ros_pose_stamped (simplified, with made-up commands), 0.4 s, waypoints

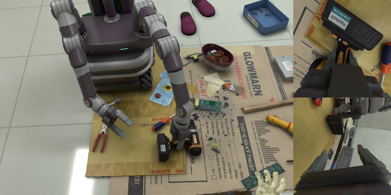R 543 73 140, 60 74 -31, -3 41 91, 94. L 566 305 40, 19 -17 -97, -89 -44 -10, 38. Camera 1332 279 1335, -63 -7 -77, -1 100 -9
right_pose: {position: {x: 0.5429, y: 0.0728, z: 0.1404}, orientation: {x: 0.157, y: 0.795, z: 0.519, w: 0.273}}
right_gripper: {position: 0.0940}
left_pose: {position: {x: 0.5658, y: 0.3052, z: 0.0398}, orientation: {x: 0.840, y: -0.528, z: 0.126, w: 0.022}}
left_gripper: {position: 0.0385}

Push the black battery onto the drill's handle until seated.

right_pose: {position: {x: 0.5408, y: 0.0496, z: 0.1435}, orientation: {x: 0.158, y: 0.795, z: 0.518, w: 0.273}}
left_pose: {position: {x: 0.5665, y: 0.3049, z: 0.0404}, orientation: {x: 0.840, y: -0.528, z: 0.125, w: 0.022}}
left_gripper: {position: 0.0286}
